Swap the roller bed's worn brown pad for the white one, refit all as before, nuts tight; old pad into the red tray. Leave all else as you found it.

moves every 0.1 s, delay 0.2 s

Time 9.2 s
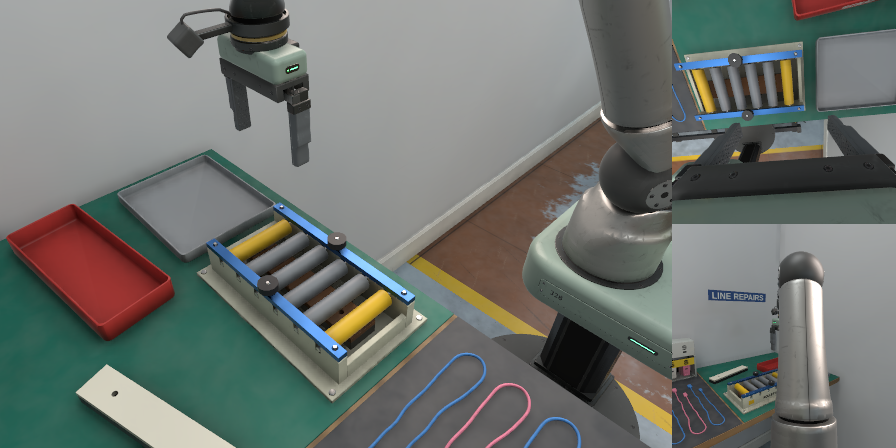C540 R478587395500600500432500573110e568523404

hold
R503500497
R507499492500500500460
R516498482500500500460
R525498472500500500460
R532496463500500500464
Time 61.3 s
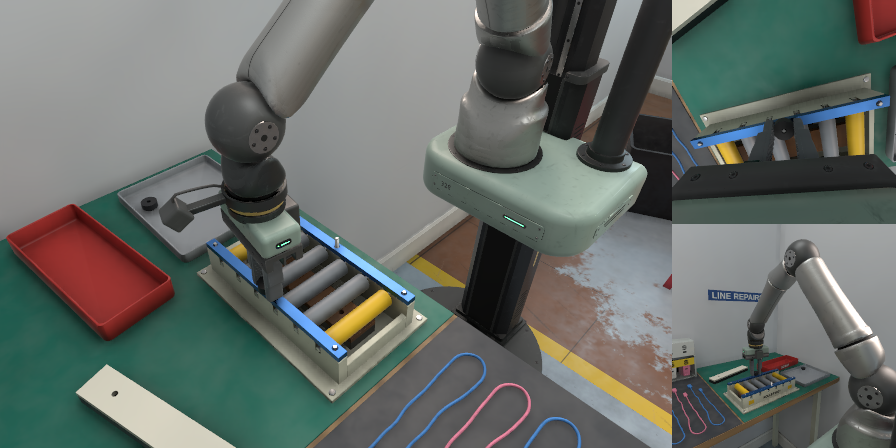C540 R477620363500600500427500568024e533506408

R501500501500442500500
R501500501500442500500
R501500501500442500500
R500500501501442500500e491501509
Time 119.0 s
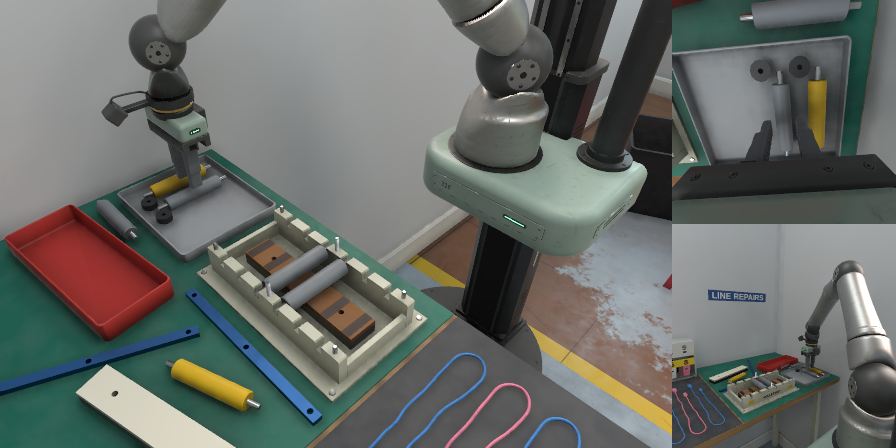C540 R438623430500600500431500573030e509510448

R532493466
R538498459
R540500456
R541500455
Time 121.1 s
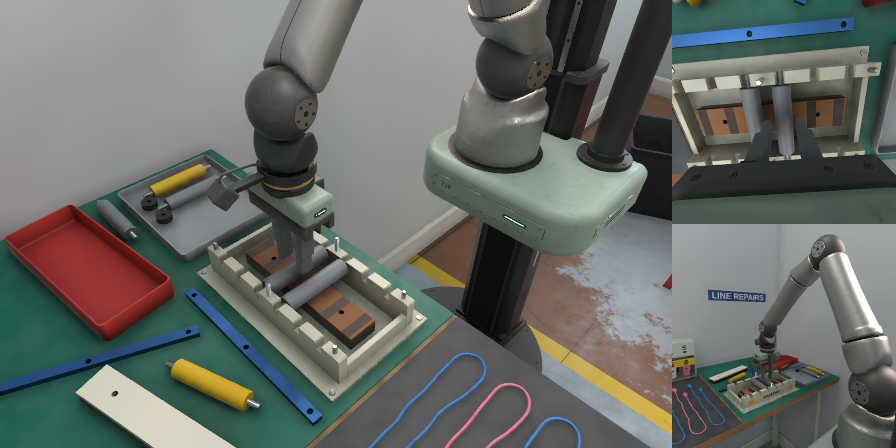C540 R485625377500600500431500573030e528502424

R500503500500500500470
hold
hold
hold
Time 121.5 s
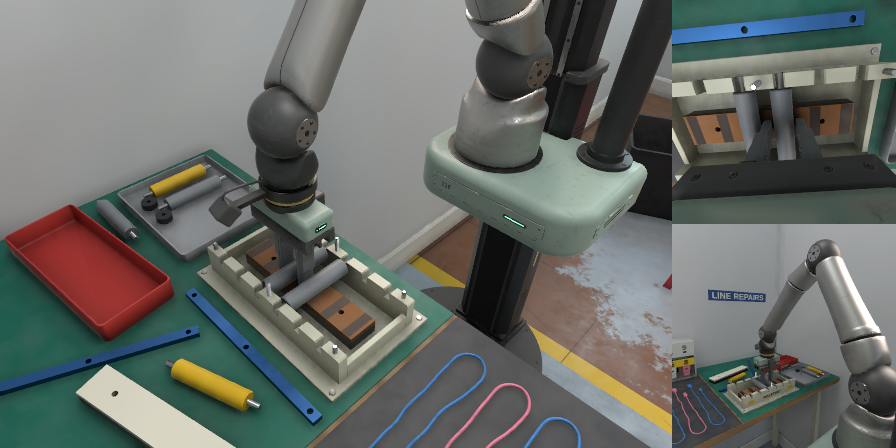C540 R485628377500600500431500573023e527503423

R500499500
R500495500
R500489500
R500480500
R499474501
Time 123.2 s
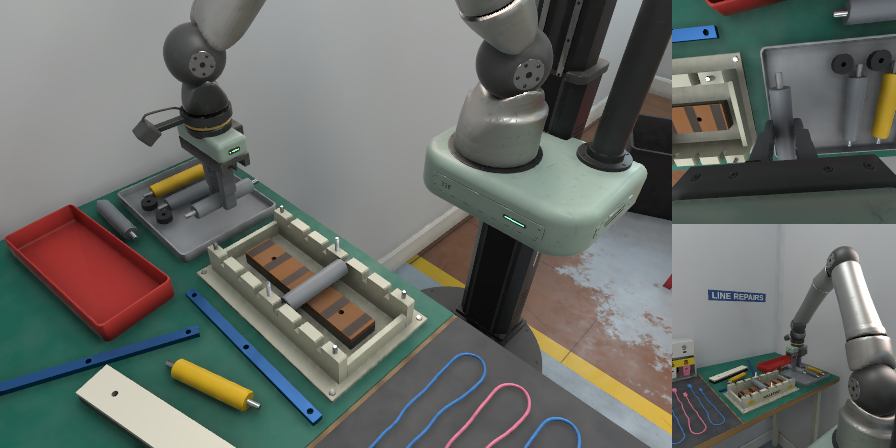C540 R451624416501600500431500573023e513507442

R493503508
R498500503
hold
hold
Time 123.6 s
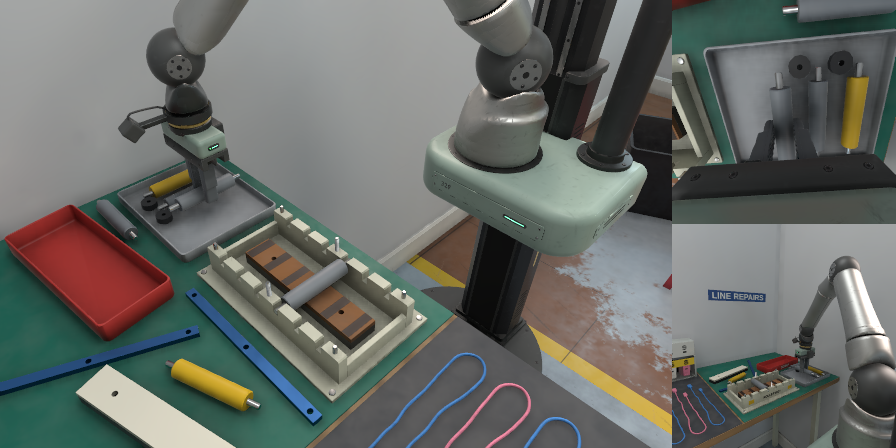C540 R445628423500600500431500573023e510509444

R500508499
R500515499
R500515499
R501511500
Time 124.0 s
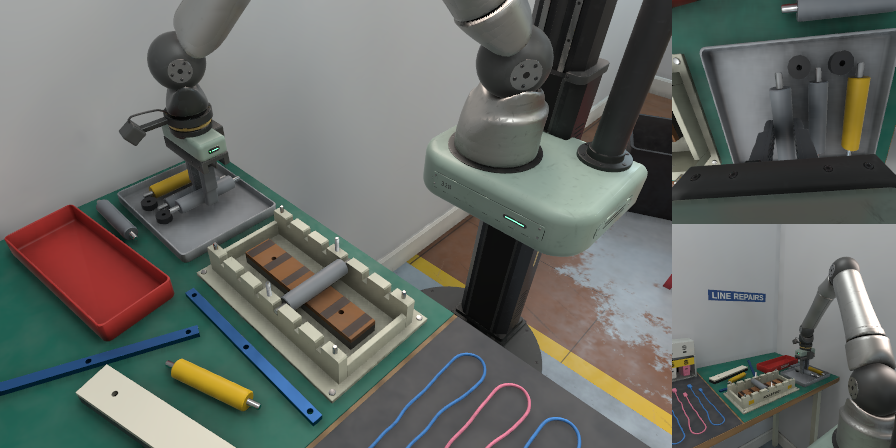C540 R445631423500600500431500573023e508511444

R501506500
R500502500500500500510
R500500500500500500507
R500500500
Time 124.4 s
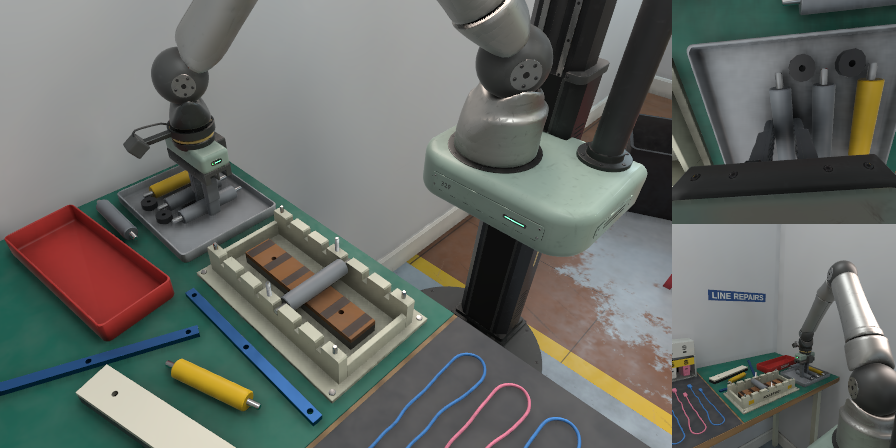C540 R445634423500600500431500573033e507512443

hold
R500499500
R500493500
R500485500
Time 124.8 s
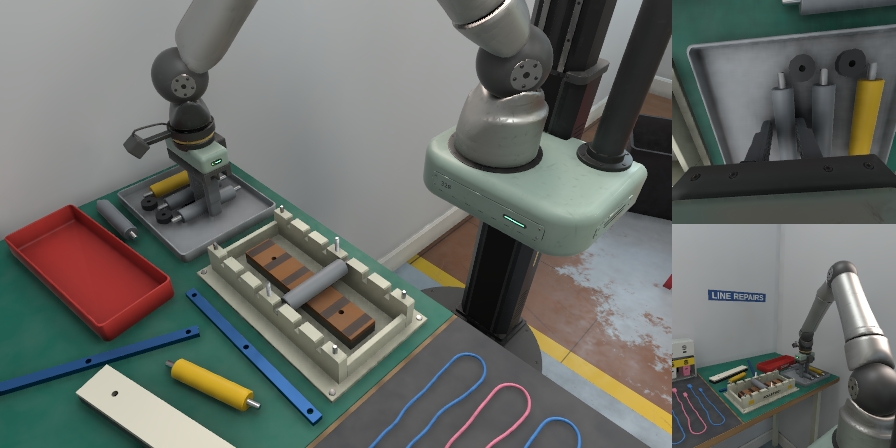C540 R445634423500600500431500573030e507512443

R501474499
R504467495
R514473484
R526484472
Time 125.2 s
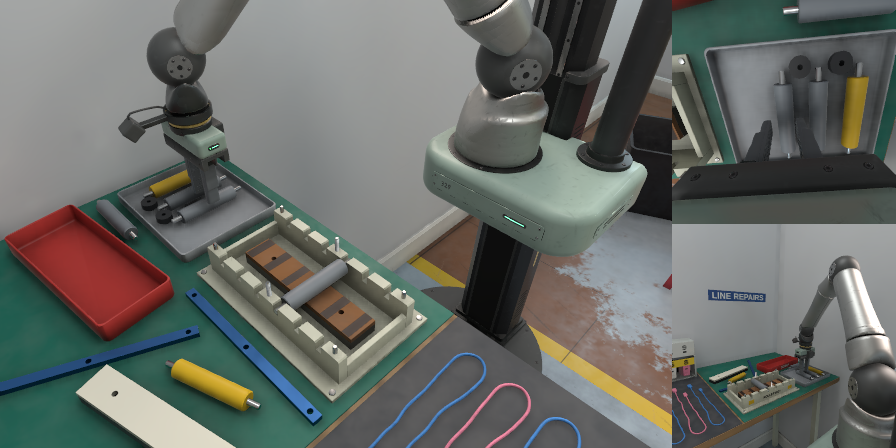C540 R446623422500600500431500573030e513507444

R535493462
R539498457
R540500456
R541500456
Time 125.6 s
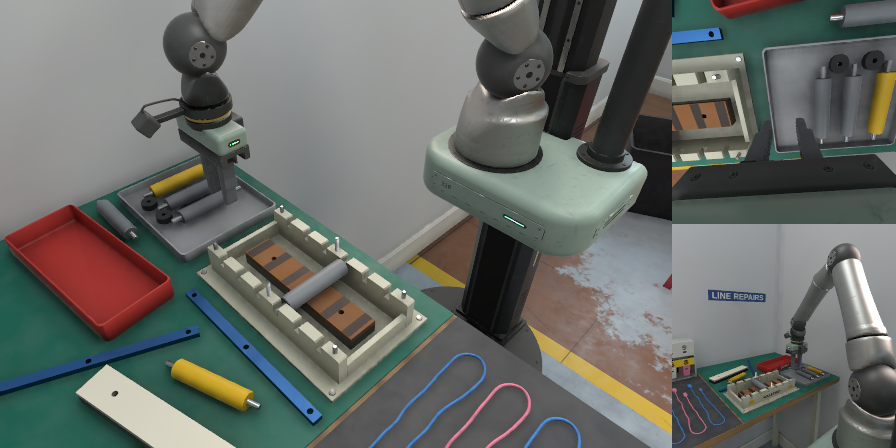C540 R460619406500600500431500573030e522502437

R541500455
R540500455
R540500456
R538500459
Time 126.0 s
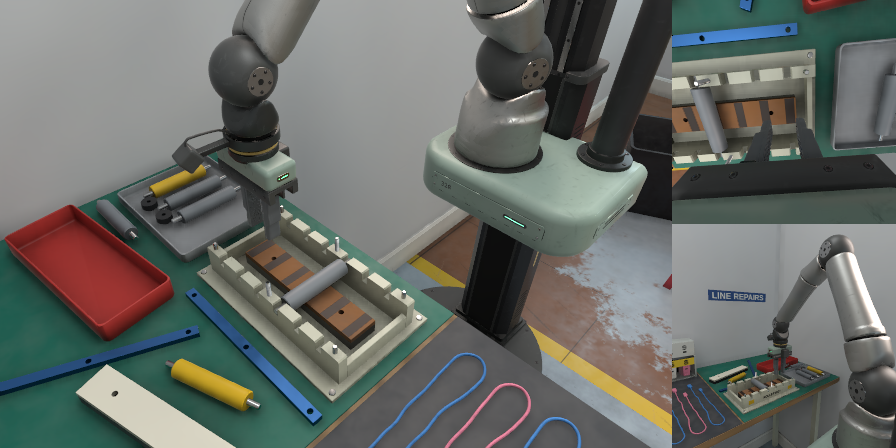C540 R478619386500600500431500573030e529500429

R530500468
R520500478
R510500489
hold
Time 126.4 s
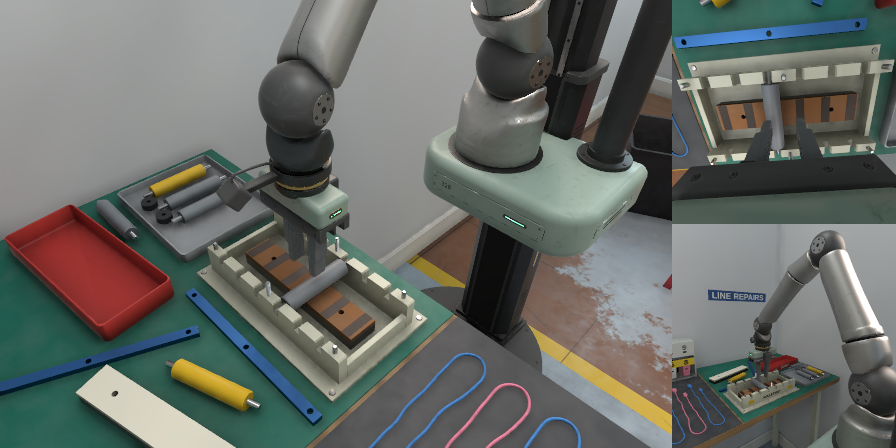C540 R492619370500600500431500573030e533500423

hold
hold
hold
R500510500e492504499
R500521500
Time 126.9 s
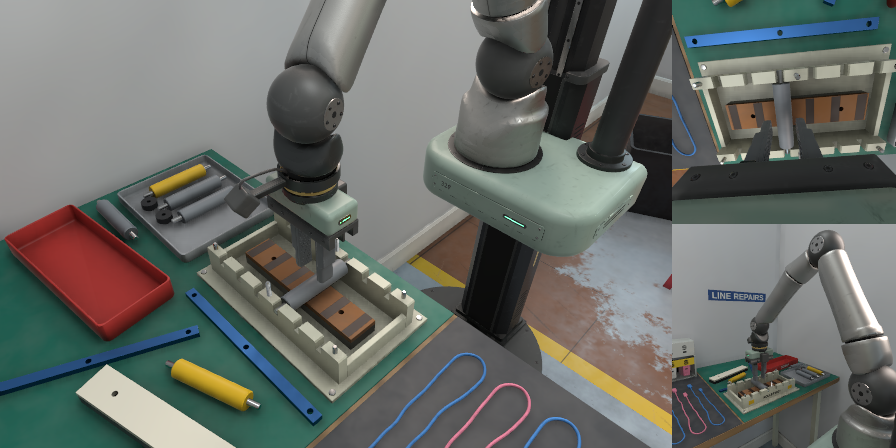C540 R492619370500600500431500573030e533500423

R500522500
R500516500
R500508500
R500502500499500500470
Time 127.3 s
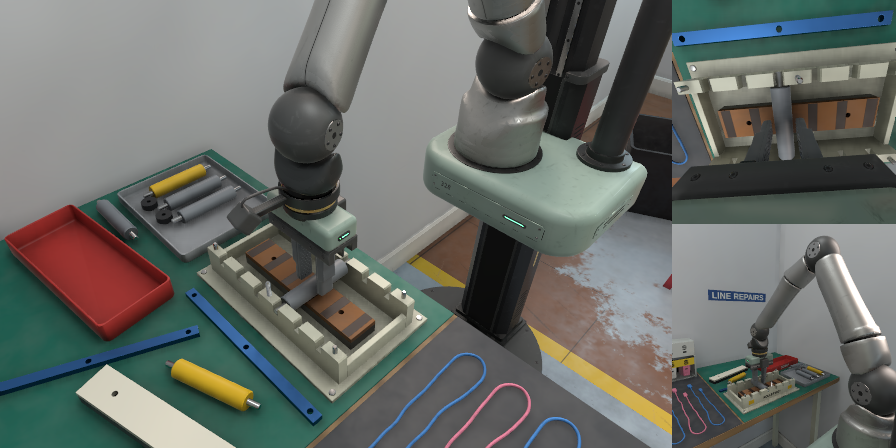C540 R492627370500600500431500573030e529503420

hold
R500500500500500500500
hold
R500499500
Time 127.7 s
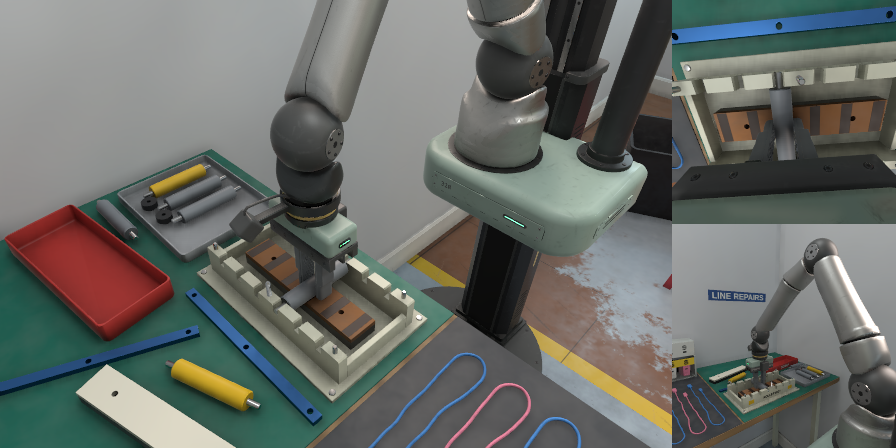C540 R492628370500600500431500573023e528503420

R500495500
R500490500
R500480500
R499472501
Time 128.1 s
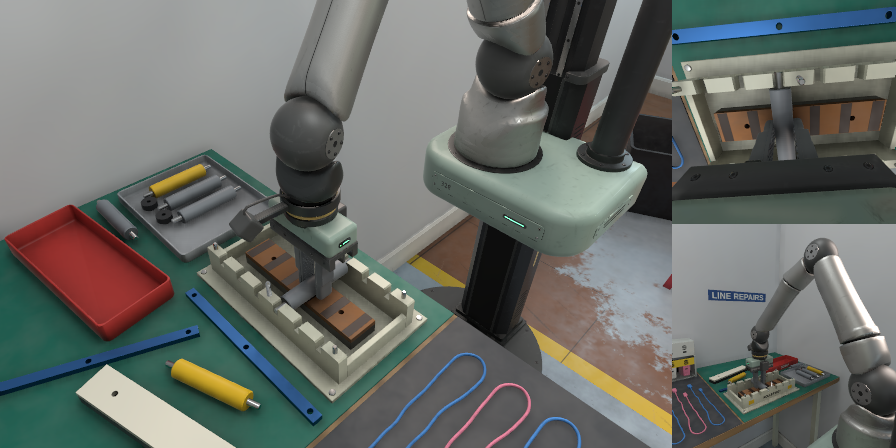C540 R492626370500600500431500573023e530502421

R495470506
R488474513
R478483524
R469492534
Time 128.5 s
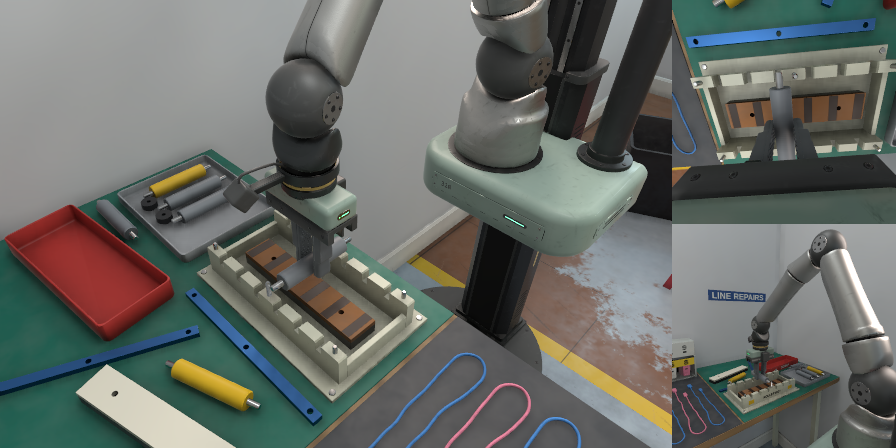C540 R490615372500600500431500572023e535498427

R463499541
R460504544
R459514545
R460522544
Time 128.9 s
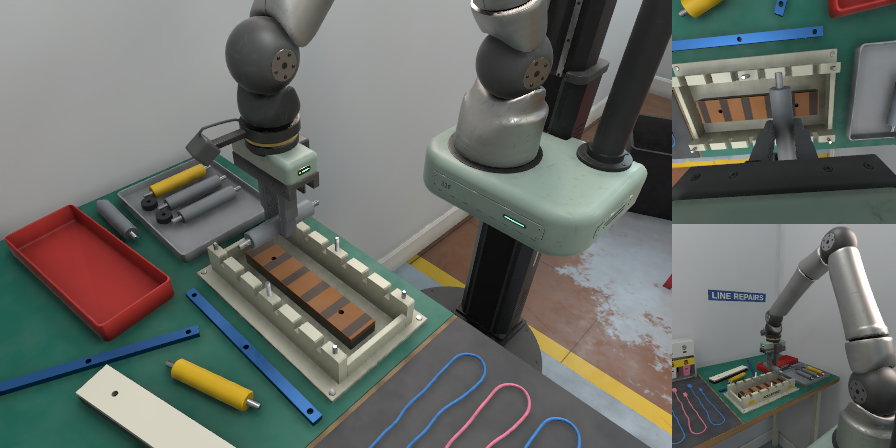C540 R476612388500600499431501572023e531498434

R462527542
R466529538
R475522527
R485513517
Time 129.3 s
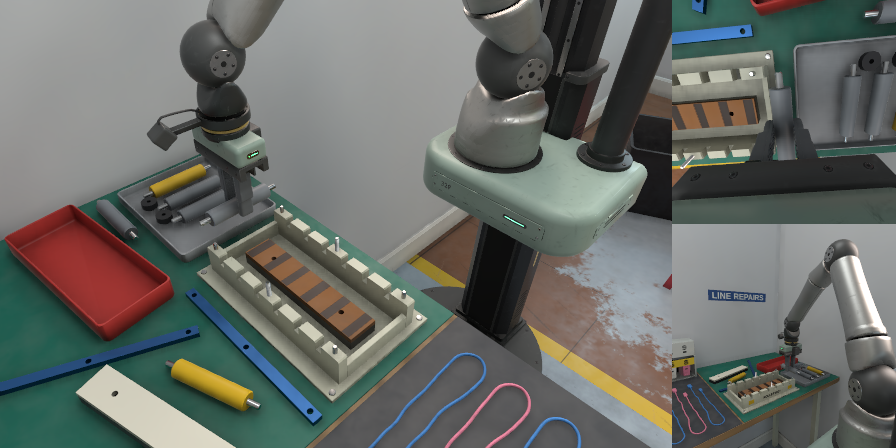C540 R459622407501600500431501572023e518504438

R494505508
R499502501
R501500499
hold
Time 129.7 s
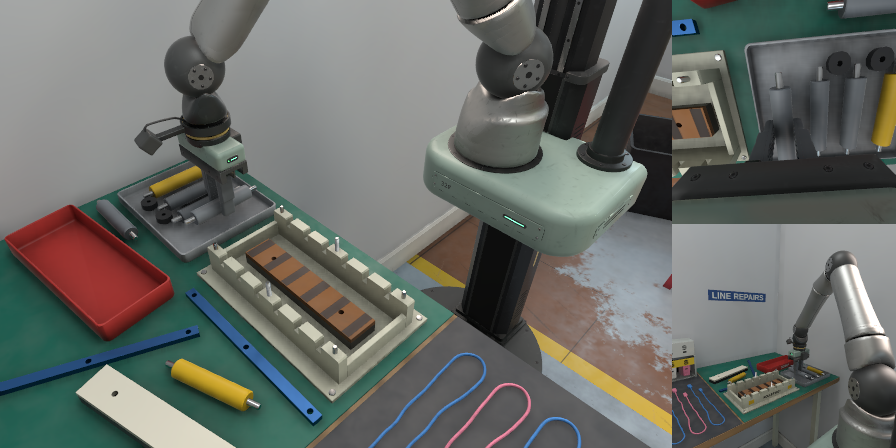C540 R454627414500600500431500572023e514507440

R500501500
R500507499
R500514499
R500514500500501500500
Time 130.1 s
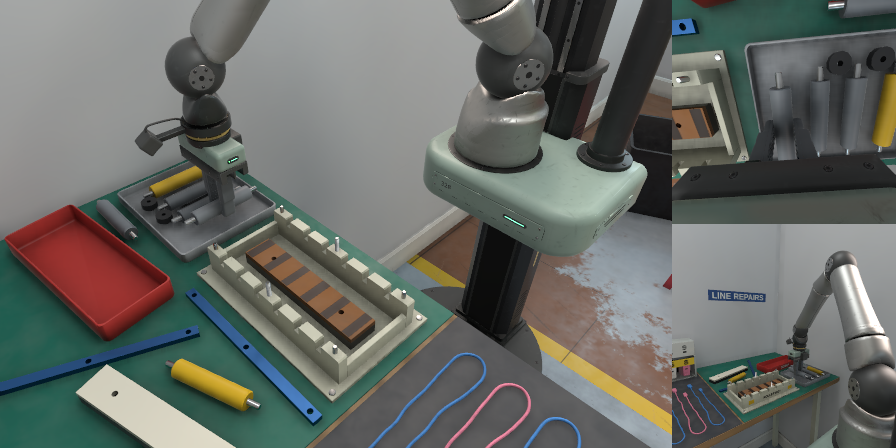C540 R454628414500600500431500572023e513507439

R500511500
R500506500
R500502500500500500510
R500501500500500500507
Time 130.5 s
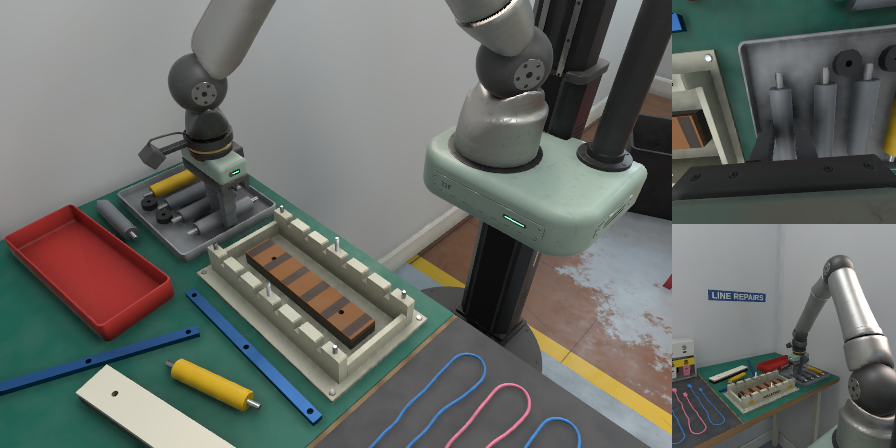C540 R454634414500600500432500573023e511510438

hold
hold
R500499501
R500495501
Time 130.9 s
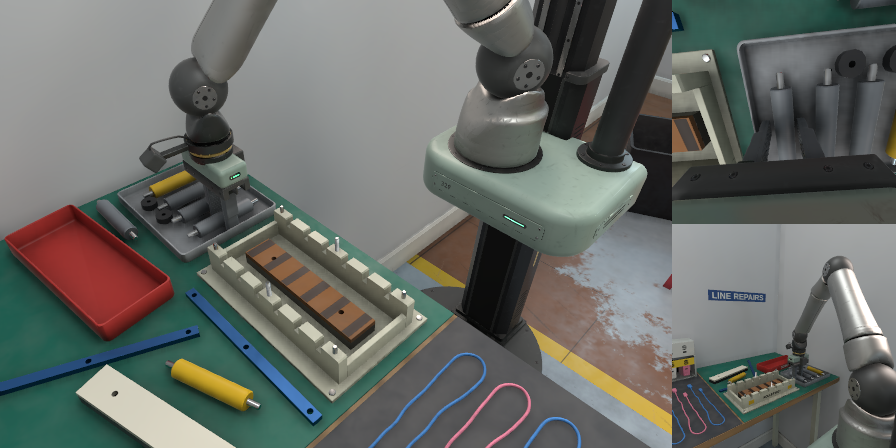C540 R454634414500600500432500573033e511510438

R500489500
R500482499
R502478498500501500526
R508481491500510500500
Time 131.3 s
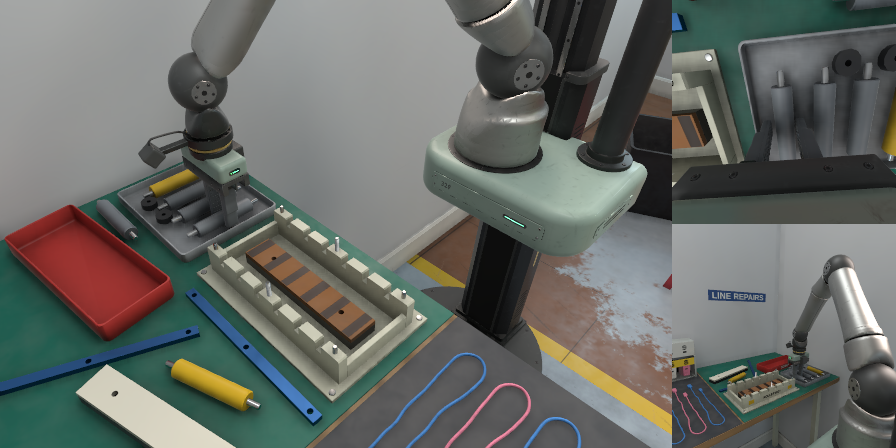C540 R454631414500600500432500573030e513508439

R517487481500521500500
R528494469501535500500
R536498459500546500500
R540500455500551500500
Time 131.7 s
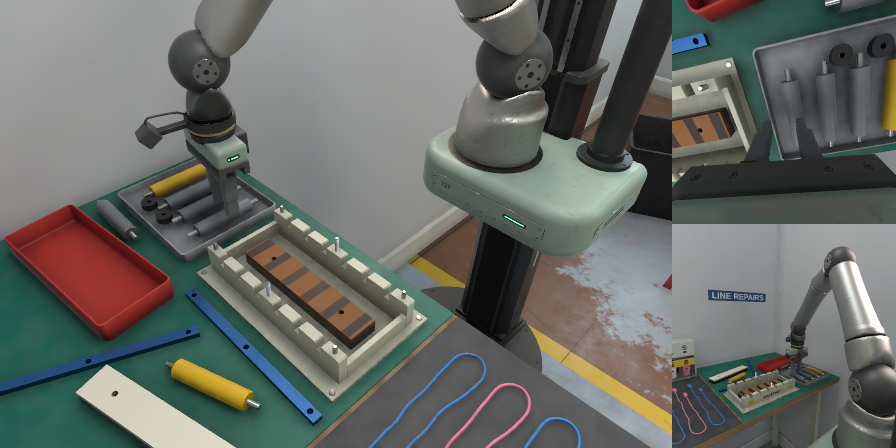C540 R461623405500600500459500591030e521503434

R540500456500552500500
R540500455500552500500e523497476
R539500457500550500500e522498478
R532500466500540499500e519499481
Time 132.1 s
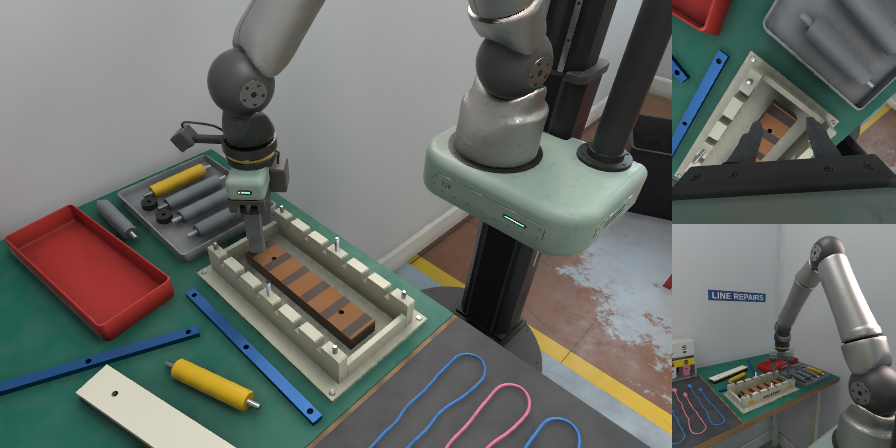C540 R476623388500600500526500597056e532501421

R521500477500528499500
R510500488499515500500
hold
hold
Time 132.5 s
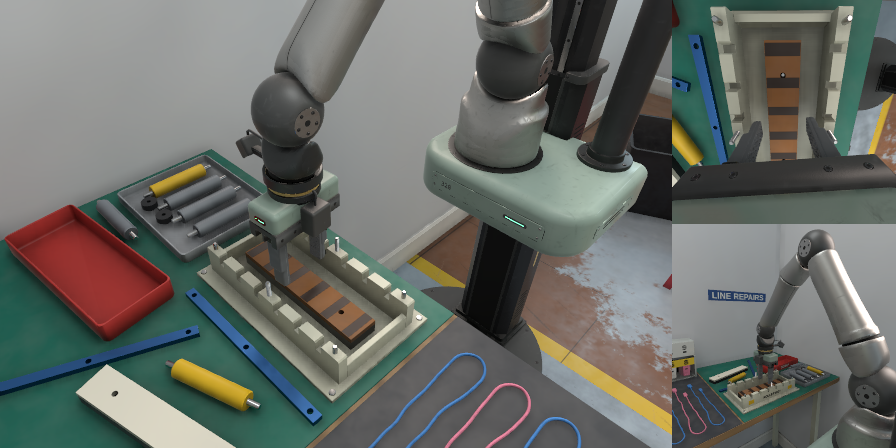C540 R488623374500600500572500569056e538501415

hold
R500511500
R500522500
R500523499
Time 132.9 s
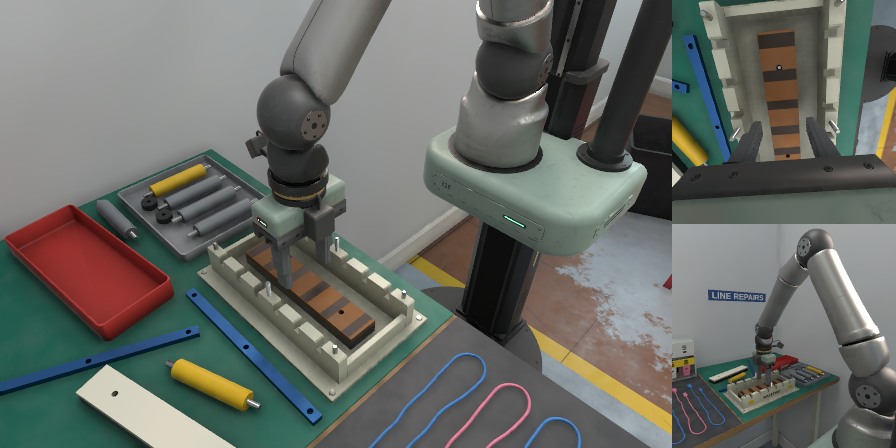C540 R488624374500600499573500569056e537502414

R500516500
R500509501
R500503500500500500460
R500500500500500500460
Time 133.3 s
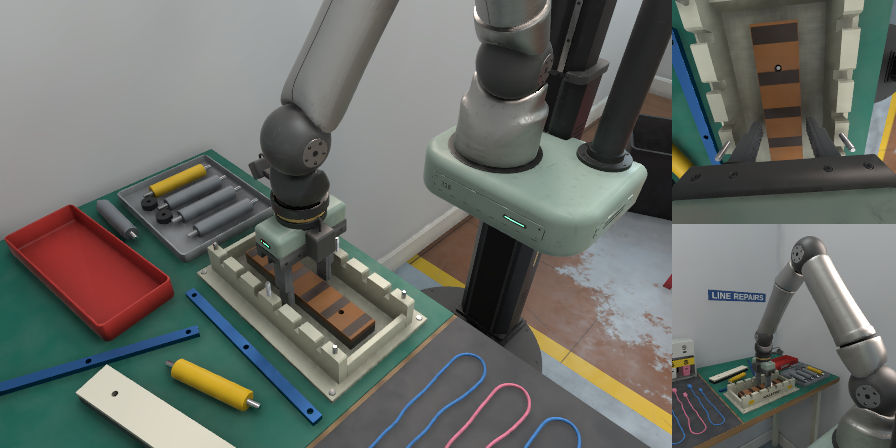C540 R489632374500600500572500569056e534505410

R500500500500500500460
R500500500500500500490
R500499500500500500490
R500492500500500500490
R500484500
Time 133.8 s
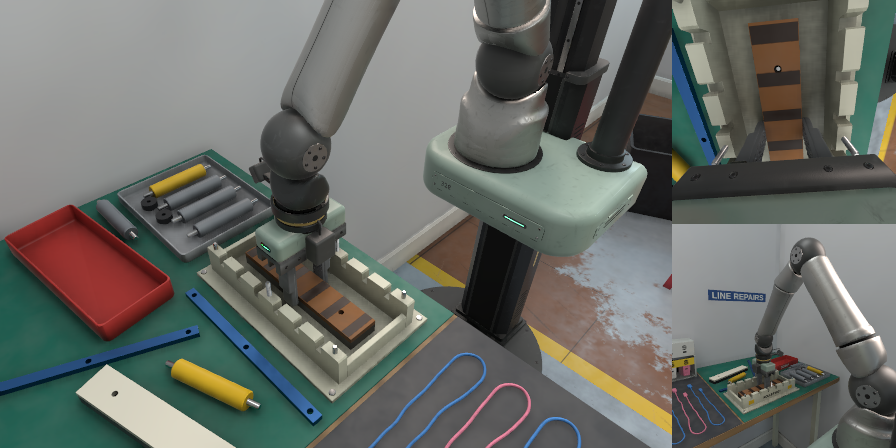C540 R489633374500600500573500569043e534505410

R498471500
R494462501
R482463503
R467471504501499500500
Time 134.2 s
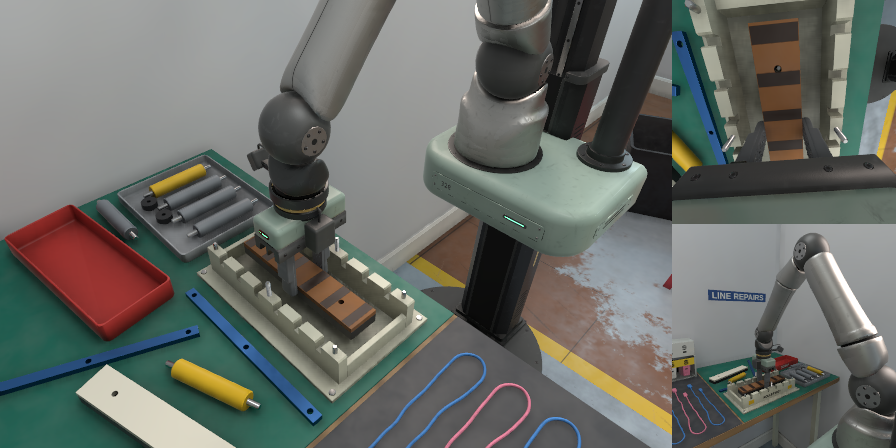C540 R488623374500600500572500569043e539500415

R452483506501498500500
R443493508500498500500
R440499509499498500500
R441500508500497500500
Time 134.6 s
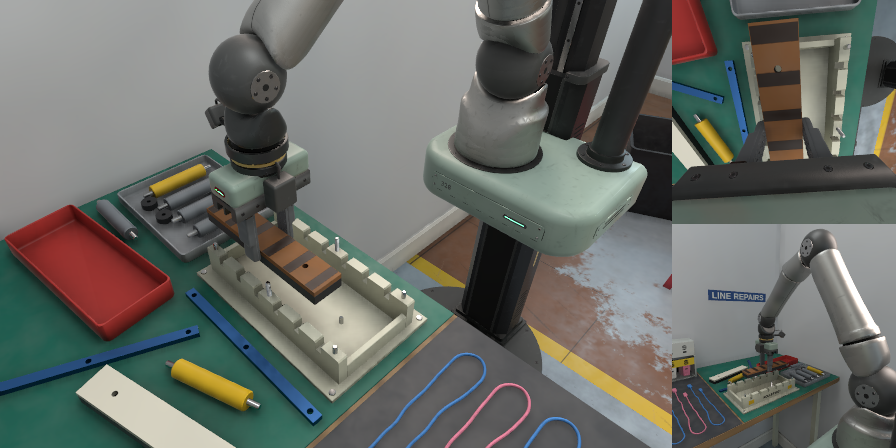C540 R471612376500600501571499570043e531503416

R441502509
R440506509500498501500
R440512509499498501500
R441517508499498501500
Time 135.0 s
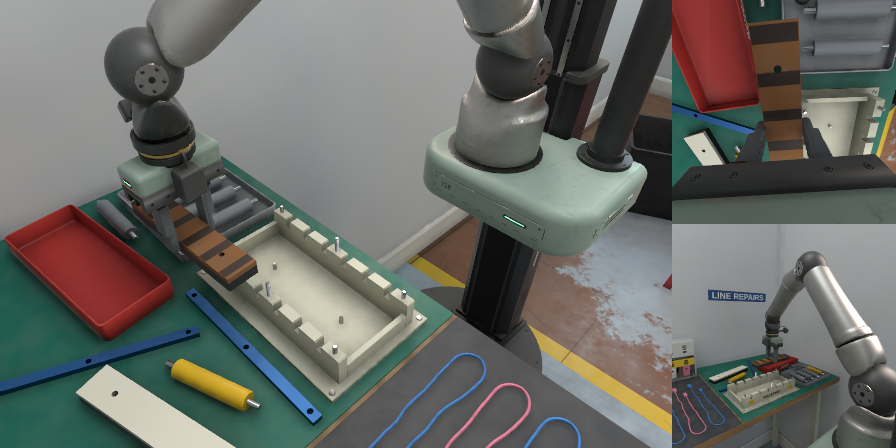C540 R445613381501600501569499573043e515515414

R442520507500498501500
R446519507500498500500
R459514505500498500500
R474508504
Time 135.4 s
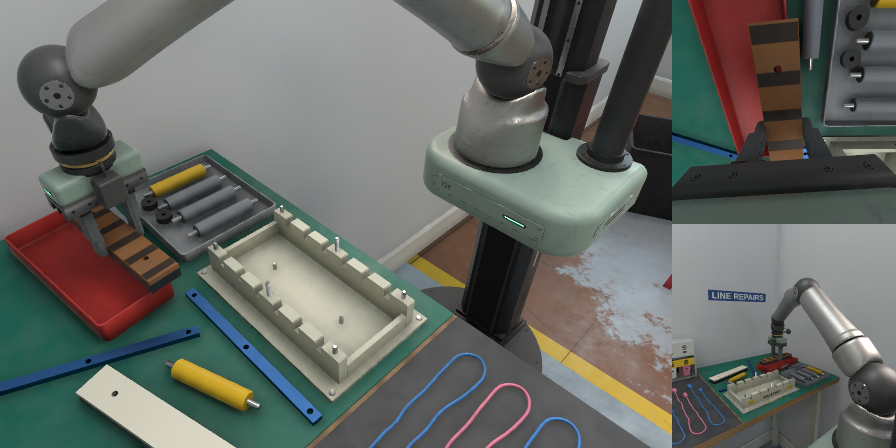C540 R419621385501600500566499575043e496536414

R488503501
hold
hold
hold
